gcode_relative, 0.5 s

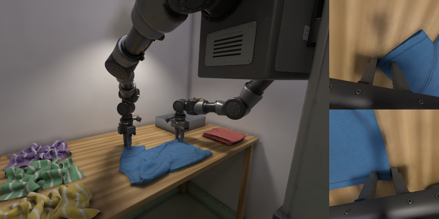R 551 -86 14, 0 0 -100, 99 13 0, 31. L 607 216 14, -1 0 -100, -99 -14 1, 31. Base. Camera -194 462 391, 84 -50 -21, -51 -86 2

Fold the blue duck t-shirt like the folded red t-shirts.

T1 G91 G1 X-2.9 Y-0.2 Z0.1 A-0.1 B0.1 C0.0 S18.5
T2 G91 G1 X-3.6 Y0.0 Z-0.3 A0.1 B-0.2 C0.2 S19.3
